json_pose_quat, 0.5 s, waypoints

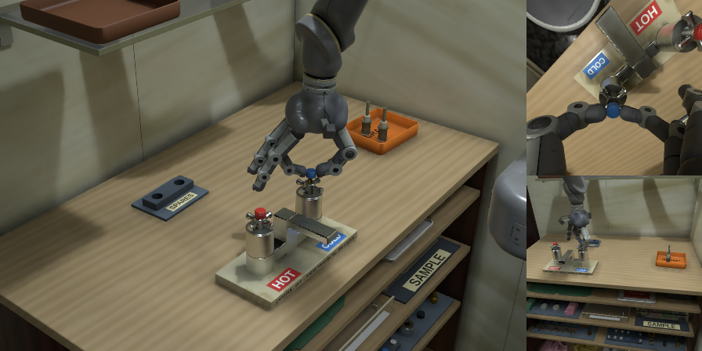R 582 -93 150, 4 4 -100, 71 70 5, 16, tips 0 -22 157, 30 100 173, 0 17 159, -30 104 173. Camera -88 923 860, 53 -68 -51, -79 -61 0
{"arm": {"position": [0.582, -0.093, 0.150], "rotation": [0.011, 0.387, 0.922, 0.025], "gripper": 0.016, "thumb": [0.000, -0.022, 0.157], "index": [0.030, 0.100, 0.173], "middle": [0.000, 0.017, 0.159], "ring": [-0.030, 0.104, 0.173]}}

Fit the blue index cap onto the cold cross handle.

{"arm": {"position": [0.583, -0.092, 0.140], "gripper": 0.001, "thumb": [0.000, -0.019, 0.157], "middle": [0.000, 0.014, 0.157]}}
